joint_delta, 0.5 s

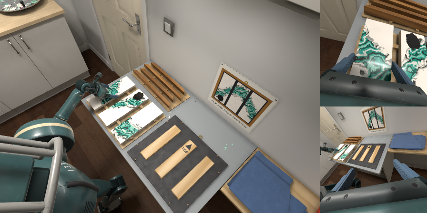R joints -25 53 64 126 -63 85 -25, 323 -359 306, 57 67 -48, 71 -69 -12, 110. L joints -23 30 52 108 -129 72 -15, 327 599 54, 63 18 -75, 28 -96 1, 103. Torso joints 366. Base. Camera 318 -192 958, 23 51 -83, 91 -41 -1

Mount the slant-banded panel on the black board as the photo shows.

L498530526529518546531490 B500500500
